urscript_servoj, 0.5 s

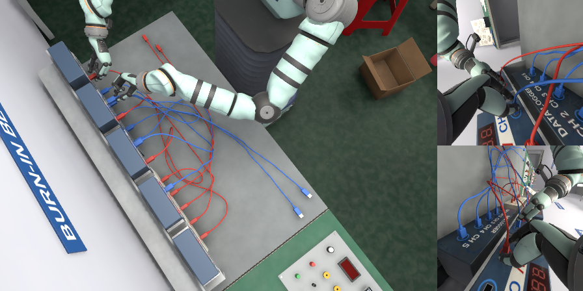R joints 53 38 -39 82 83 -48 -65, 638 -101 160, 76 6 -65, -8 100 0, 12, tips 13 22 104, 12 57 106, 6 36 62. L joints 53 27 -44 87 50 -47 -38, 618 5 158, 82 0 -58, 0 100 0, 0, tips 12 -30 104, 13 -48 105, 5 -37 62. Torso joints 279. Base. Camera 607 510 1094, -16 -20 -97, -81 58 1
servoj([0.9167, 0.6613, -0.6841, 1.4352, 1.4412, -0.8314, -1.1365]) # right
rq_move(217) # right
set_thumb([0.013, 0.022, 0.104]) # right
set_index([0.012, 0.057, 0.106]) # right
set_middle([0.006, 0.036, 0.062]) # right
servoj([0.9205, 0.4686, -0.7681, 1.5226, 0.8669, -0.8140, -0.6705]) # left
rq_move(255) # left
set_thumb([0.012, -0.030, 0.104]) # left
set_index([0.013, -0.048, 0.105]) # left
set_middle([0.005, -0.037, 0.062]) # left
set_torso([0.279])
set_base([0.000, 0.000, 0.0000])

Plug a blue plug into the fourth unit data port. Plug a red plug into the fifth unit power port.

servoj([0.9237, 0.6507, -0.6853, 1.4074, 1.4556, -0.8299, -1.1583]) # right
set_thumb([0.013, 0.023, 0.105]) # right
servoj([0.9722, 0.4573, -0.7860, 1.4118, 0.9227, -0.7513, -0.7443]) # left
set_thumb([0.015, -0.046, 0.098]) # left
set_index([0.016, -0.032, 0.098]) # left
set_middle([0.005, -0.037, 0.057]) # left
set_base([0.000, 0.000, -0.0001])
